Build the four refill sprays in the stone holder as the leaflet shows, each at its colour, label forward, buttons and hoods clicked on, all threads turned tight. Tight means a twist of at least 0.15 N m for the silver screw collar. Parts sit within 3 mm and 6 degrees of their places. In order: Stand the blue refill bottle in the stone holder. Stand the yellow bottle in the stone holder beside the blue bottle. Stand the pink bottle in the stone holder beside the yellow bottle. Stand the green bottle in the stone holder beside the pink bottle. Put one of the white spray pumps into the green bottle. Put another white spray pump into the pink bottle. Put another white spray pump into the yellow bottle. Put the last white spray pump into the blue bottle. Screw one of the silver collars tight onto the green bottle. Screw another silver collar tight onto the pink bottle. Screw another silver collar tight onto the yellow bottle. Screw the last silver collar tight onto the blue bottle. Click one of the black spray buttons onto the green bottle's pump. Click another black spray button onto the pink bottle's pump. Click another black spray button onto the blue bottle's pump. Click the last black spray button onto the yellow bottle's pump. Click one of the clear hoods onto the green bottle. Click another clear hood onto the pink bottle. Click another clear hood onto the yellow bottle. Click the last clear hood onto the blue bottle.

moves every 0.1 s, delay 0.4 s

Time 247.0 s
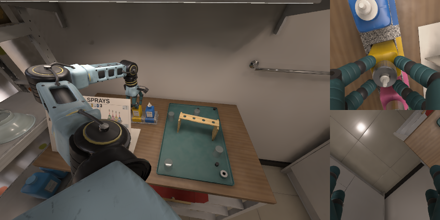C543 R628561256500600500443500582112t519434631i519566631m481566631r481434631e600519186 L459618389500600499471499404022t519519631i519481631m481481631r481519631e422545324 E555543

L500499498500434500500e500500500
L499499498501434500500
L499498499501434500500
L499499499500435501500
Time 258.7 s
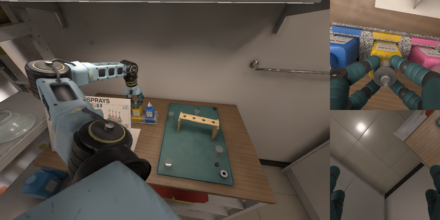C543 R628561256500600500443500582112t519434631i519566631m481566631r481434631e599519186 L459618389500600500400500497010t519513632i519486632m481487631r481514631e423542324 E555543

L500499499500503500500
L500499498500521500500i500512495r500490496
L500500498500542500500
L500500498500557500500m500510496r500490496e500505501
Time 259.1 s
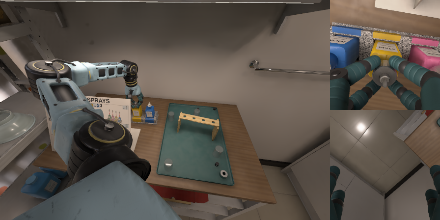C543 R628561256500600500443500582112t519434631i519566631m481566631r481434631e599519186 L459618389500600500400500497008t519512631i519487631m481488632r481511631e423542324 E555543

L500500499500563500500t500493497i500513495m500511495r500488495
L500500499500564499500t500492497i500515494m500513495r500487494
L500500499500565499500t500491496i500516493m500515494r500485493
L500499499500565500500
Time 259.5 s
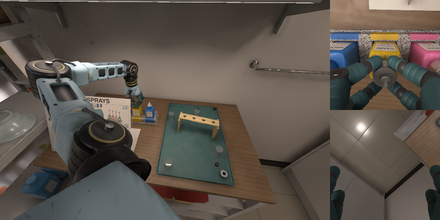C543 R628561256500600500443500582112t519434631i519566631m481566631r481434631e599519186 L459619389500600500404500527005t519510630i519489631m481490630r481511631e423543324 E555543

L499499499501565500500t499491496
L499499499501565500500m500514493
L499500499501564500500e500503501
L500500499500564500500
